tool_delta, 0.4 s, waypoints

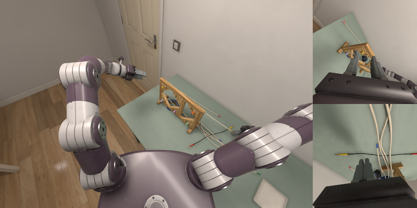R 520 729 282, -25 90 35, -81 0 -58, 5. L -89 480 572, 79 53 32, 61 -74 -27, 36. Base. Head 0 54. Camera 825, 0 81 59, 100 0 0

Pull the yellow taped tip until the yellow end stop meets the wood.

R492540529504496507495 L500500500 B500500500
